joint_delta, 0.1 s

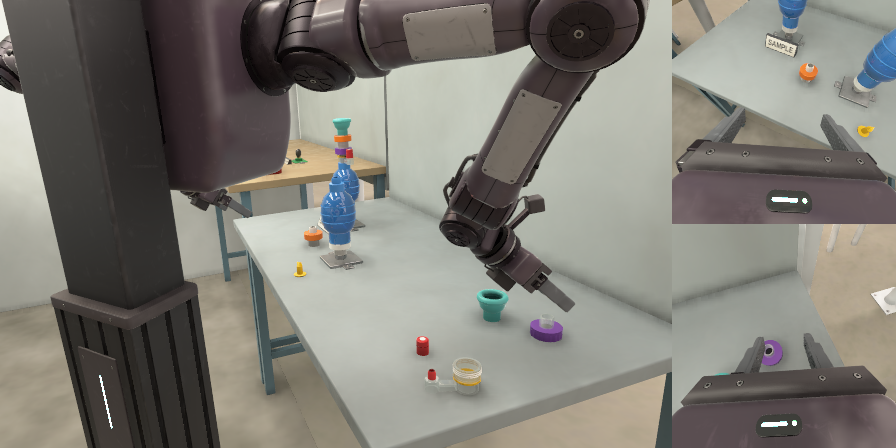R joints 59 97 -119 126 9 -65 -57, 322 -490 814, 44 -59 -68, -80 -59 0, 56. L joints -15 97 -33 123 9 -15 -101, 455 315 861, 72 -25 -64, -32 -95 0, 110. Torso joints 722. Base. Camera -484 -563 1172, 82 49 -28, 50 -86 -6

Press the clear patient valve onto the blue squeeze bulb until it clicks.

R497500500505512495491500 L499505495499509505502500 B496516483
